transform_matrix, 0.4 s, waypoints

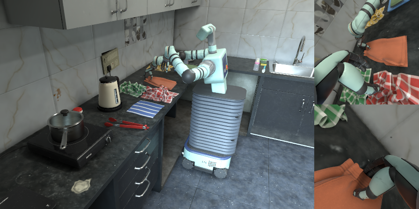R 646 53 838, -7 0 -100, 100 -3 -7, 44, tips 12 11 105, 18 67 106, 3 68 105. L 401 280 1022, -1 0 -100, -71 70 0, 43, tips 12 -11 105, 18 -67 106, 3 -67 105. Base. Camera -191 1936 1597, 33 -83 -45, -93 -38 2
right matrix: 0.031 0.997 -0.073 0.646 1.000 -0.030 0.003 0.053 0.001 -0.073 -0.997 0.838; gripper: 0.044; thumb: 0.012 0.011 0.105; index: 0.018 0.067 0.106; middle: 0.003 0.068 0.105
left matrix: -0.700 -0.714 -0.006 0.401 -0.714 0.700 0.000 0.280 0.005 0.004 -1.000 1.022; gripper: 0.043; thumb: 0.012 -0.011 0.105; index: 0.018 -0.067 0.106; middle: 0.003 -0.067 0.105
base: 0.000 0.000 0.000

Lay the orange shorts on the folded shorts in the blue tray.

right matrix: 0.031 0.997 -0.074 0.646 1.000 -0.030 0.003 0.053 0.001 -0.074 -0.997 0.835; thumb: 0.013 0.010 0.105
left gripper: 0.044; thumb: 0.013 -0.012 0.105
